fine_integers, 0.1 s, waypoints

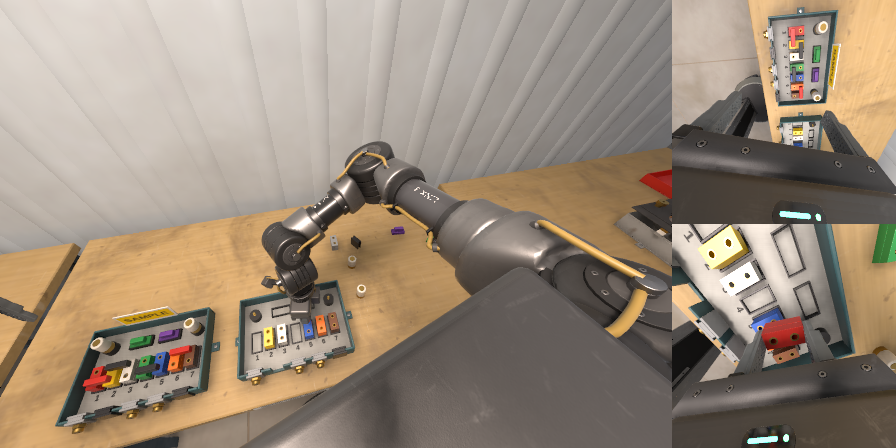R 387 -85 92, 0 0 -100, 89 -46 0, 49. L 430 371 373, 0 0 -100, 84 -54 0, 110. Base. Head -28 49. Camera 119 -37 756, 58 -31 -75, -48 -88 0
38743,-8514,9170,-26870,-16268,33,4935,43024,37066,37252,-27564,-15056,0,11000,0,0,0,-4973,8511

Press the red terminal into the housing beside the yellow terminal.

39473,2232,9150,-25532,-18244,-8,3971,43089,36930,37296,-27541,-15013,-54,11000,3,0,-3,-4933,8518
